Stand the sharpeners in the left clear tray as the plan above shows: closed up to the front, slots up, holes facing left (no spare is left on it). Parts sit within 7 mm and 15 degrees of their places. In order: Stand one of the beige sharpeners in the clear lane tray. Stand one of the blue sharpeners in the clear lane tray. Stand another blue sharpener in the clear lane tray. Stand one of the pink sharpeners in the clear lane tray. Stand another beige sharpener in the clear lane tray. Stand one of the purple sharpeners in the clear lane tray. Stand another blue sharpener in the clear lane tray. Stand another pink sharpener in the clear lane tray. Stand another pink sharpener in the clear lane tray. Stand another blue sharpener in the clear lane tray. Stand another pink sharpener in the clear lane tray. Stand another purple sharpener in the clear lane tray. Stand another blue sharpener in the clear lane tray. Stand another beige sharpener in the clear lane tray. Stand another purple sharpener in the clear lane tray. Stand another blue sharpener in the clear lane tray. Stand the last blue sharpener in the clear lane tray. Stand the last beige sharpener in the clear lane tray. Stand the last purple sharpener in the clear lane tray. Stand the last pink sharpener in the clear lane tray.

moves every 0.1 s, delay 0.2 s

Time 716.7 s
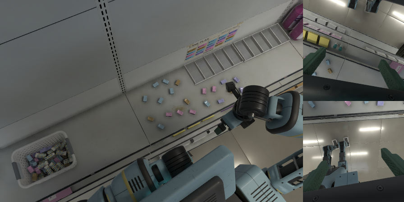C570 R570720311500600500580500560110e640686285 L519733271500600499420499440110e456695232

hold
B500499500
B500497499
B501493498
B502490497
B502486497
B502483496
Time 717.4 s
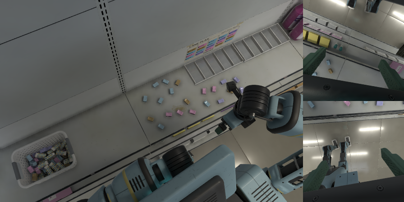C570 R571720311500600500580500560110e641686285 L520733272500600499420500440110e457695233

B503480495
B504477494
B504474493
B504472493
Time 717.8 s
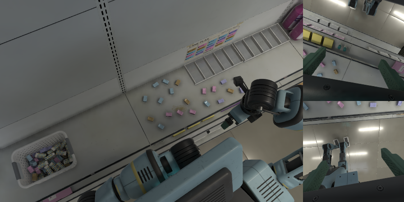C570 R578720316500600500581500559110e647686289 L526733277500600499419500441110e462695239

B504470492
B504467492
B505465491
B505464491
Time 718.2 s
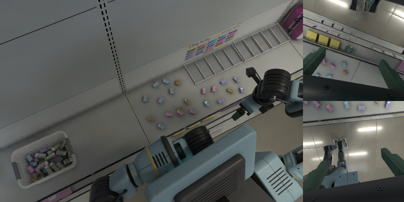C570 R589720324500600500582500557110e658686296 L536733286500600499418500443110e471695249

B505463490
B506462490
B506461490
B506460490
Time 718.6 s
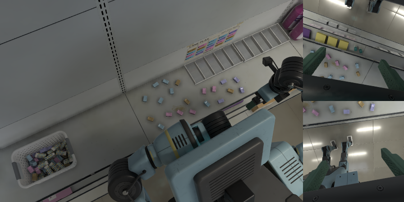C570 R603720334500600500584500555110e671686303 L550733298500600499416499445110e484695262

B505460490
B505460490
B505461490
B506462490
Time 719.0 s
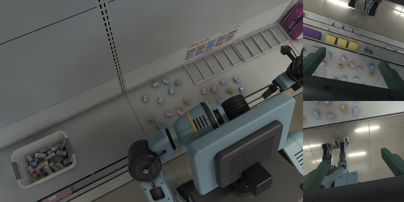C570 R620720345500600500585500552110e687686312 L565733310500600499415499448110e498695276

B506463490
B505464491
B505465492
B504467492
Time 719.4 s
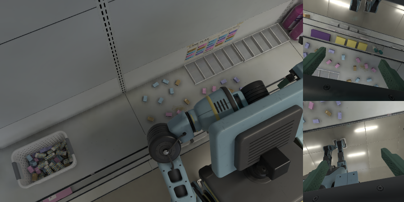C570 R636720354500600500587500549110e702686319 L580733321500600499413499451110e512695290

B504470492
B504472492
B504474493
B503477494
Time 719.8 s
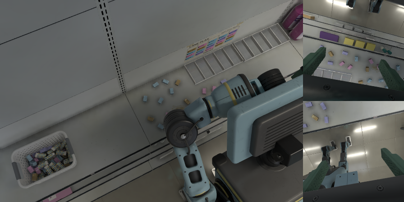C570 R650720362500600500588500547110e715686326 L594733330500600499412499453110e525695300

B503480495
B503483496
B502487497
B501490497
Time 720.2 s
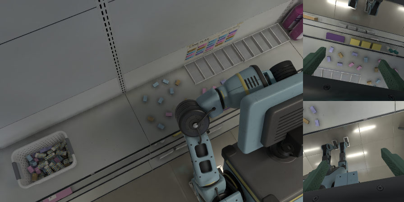C570 R660720367500600500589500546110e724686330 L603733336500600499411499454110e534695308

B501493498
hold
hold
hold
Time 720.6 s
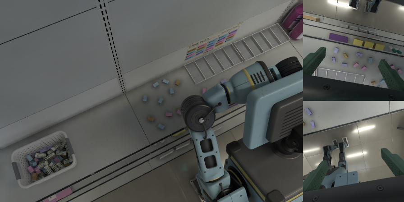C570 R665720370500600500589500545110e729686332 L608733339500600499411499455110e538695312

hold
hold
hold
hold
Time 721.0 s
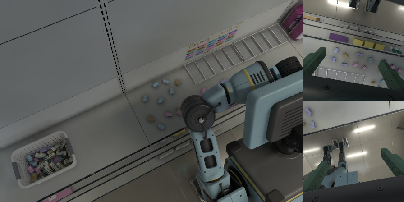C570 R664720370500600500589500545110e729686332 L607733339500600499411500455110e538695312

hold
hold
R501500500
R504500501500501501500
R508501502500503502500
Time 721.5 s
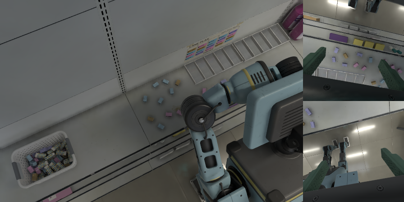C570 R665720370500600500589500545110e729686332 L608733339500600499411499455110e538695312

R512502503500505502500
R515503504501506503500
R518504505501506504500e517515495
R520506505500507505500e519518495
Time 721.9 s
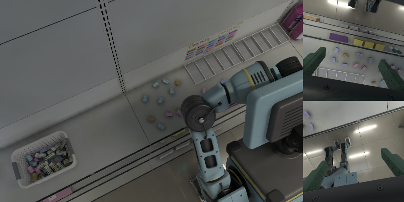C570 R669721371497600500591503540110e732688331 L608733339500600499411500455110e538695312

R522508506499508506500e520521497
R522511506499509506500
R522514506499509506500
R520516507499508507500
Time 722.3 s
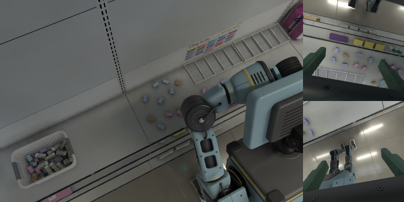C570 R677724373489599501595511530110e740696330 L608733339500600499411500455110e538695312

R517519507498507507500
R514522507497507507500
R509523508497506507500
R503524509497504507500
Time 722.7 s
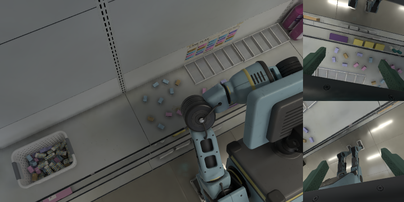C570 R685731376478598501596521518110e749711331 L608733339500600499411500455110e538695312

R497525508497503506500e505539518
R491525508497501505500e500538523
R485524508497499504500e495537528
R479522508498498503500e489533533
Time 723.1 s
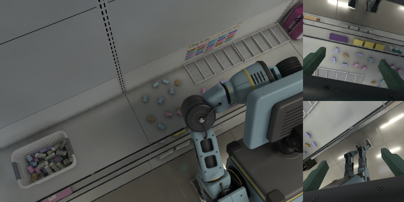C570 R686742379468595498594532511110e754728338 L608733339500600499411500455110e538696312

R473518507499497502500e484531534
R469515505500496501500e479525536 Le500500500
R465512503502495500500e477518535
R463508501503495498500e472511536
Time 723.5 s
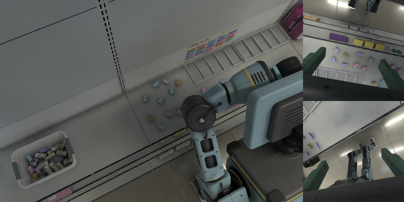C570 R676750382464593494592536514110e750743351 L608733339500600499411499455110e538695312

R462505499504494497500e469505535
R463502497506494496500e467501533
R464500495507494496500e467495529
R465499494508494495500e468490526
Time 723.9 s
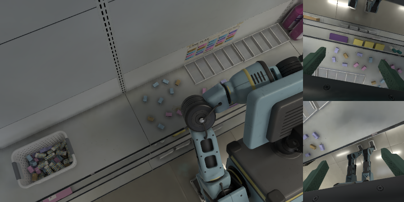C570 R660753382468595496592532524110e738749367 L608733339500600499411499455110e538695312

R468497493508494495500e467487523
R471496493509495495500e469484519
R473496493510496495500e471483516
R476496492509497495500e473482513
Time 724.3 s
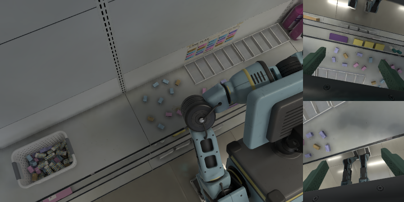C570 R645753380476597505591521535110e723745378 L608733339500600499411499455110e538695312

R479496493509497496500e477481509
R483496494509497496500e479483507
R486496494508498497500e481484505
R488497495506498497500e484486504
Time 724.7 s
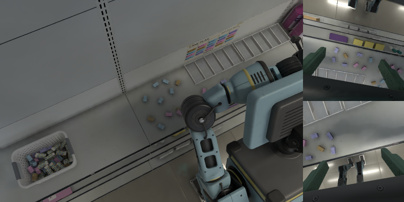C570 R635751377482597518591509541110e711737384 L608733339500600499411499455110e538695312

R491498496505499498500e488489502
R494498497504499499500e490491500
R496499498503499499500e495493500
Re497497500
